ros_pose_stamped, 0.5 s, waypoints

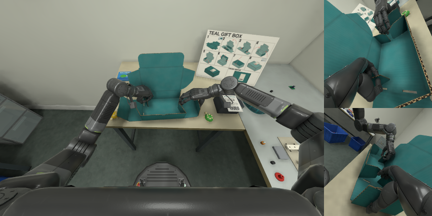R 465 -160 45, 2 29 -96, 9 95 29, 96, tips 15 -12 123, 21 98 126, 4 99 126, -13 99 121, -27 99 105. L 503 91 39, 15 -2 -99, -53 84 -10, 0, tips 17 -36 106, 19 -49 108, 6 -46 60, -10 -43 56, -22 -42 51. Base. Head 0 52. Camera 90 -2 556, 57 0 -82, 0 -100 0
right_pose: {position: {x: 0.4647, y: -0.1599, z: 0.0452}, orientation: {x: 0.044, y: 0.988, z: 0.147, w: 0.006}}
right_gripper: {position: 0.0956}
right_thumb: {thumb_x: 0.0151, thumb_y: -0.0121, thumb_z: 0.1226}
right_index: {index_x: 0.0210, index_y: 0.0981, index_z: 0.1257}
right_middle: {middle_x: 0.0041, middle_y: 0.0988, middle_z: 0.1257}
right_ring: {ring_x: -0.0127, ring_y: 0.0989, ring_z: 0.1214}
right_little: {little_x: -0.0274, little_y: 0.0990, little_z: 0.1052}
left_pose: {position: {x: 0.5031, y: 0.0910, z: 0.0390}, orientation: {x: -0.280, y: 0.957, z: -0.030, w: 0.067}}
left_gripper: {position: 0.0000}
left_thumb: {thumb_x: 0.0167, thumb_y: -0.0357, thumb_z: 0.1060}
left_index: {index_x: 0.0195, index_y: -0.0494, index_z: 0.1075}
left_middle: {middle_x: 0.0065, middle_y: -0.0459, middle_z: 0.0605}
left_ring: {ring_x: -0.0100, ring_y: -0.0427, ring_z: 0.0559}
left_little: {little_x: -0.0218, little_y: -0.0421, little_z: 0.0510}
base: {forward: 0.0000, left: 0.0000, turn_left: 0.000}
head: {pan: 0.002, tilt: 0.908}

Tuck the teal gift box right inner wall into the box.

right_pose: {position: {x: 0.4638, y: -0.1328, z: 0.0662}, orientation: {x: 0.046, y: 0.996, z: 0.071, w: 0.004}}
right_gripper: {position: 0.0823}
right_thumb: {thumb_x: 0.0147, thumb_y: 0.0016, thumb_z: 0.1261}
right_index: {index_x: 0.0209, index_y: 0.0952, index_z: 0.1267}
right_middle: {middle_x: 0.0041, middle_y: 0.0978, middle_z: 0.1257}
right_ring: {ring_x: -0.0127, ring_y: 0.0938, ring_z: 0.1214}
right_little: {little_x: -0.0274, little_y: 0.0950, little_z: 0.1072}
left_pose: {position: {x: 0.5015, y: 0.0913, z: 0.0294}, orientation: {x: -0.279, y: 0.958, z: -0.029, w: 0.054}}
left_gripper: {position: 0.0004}
left_thumb: {thumb_x: 0.0209, thumb_y: -0.0527, thumb_z: 0.0977}
left_index: {index_x: 0.0234, index_y: -0.0335, index_z: 0.0935}
left_middle: {middle_x: 0.0063, middle_y: -0.0448, middle_z: 0.0634}
left_ring: {ring_x: -0.0105, ring_y: -0.0421, ring_z: 0.0564}
left_little: {little_x: -0.0216, little_y: -0.0422, little_z: 0.0513}
base: {forward: 0.0000, left: 0.0001, turn_left: 0.000}
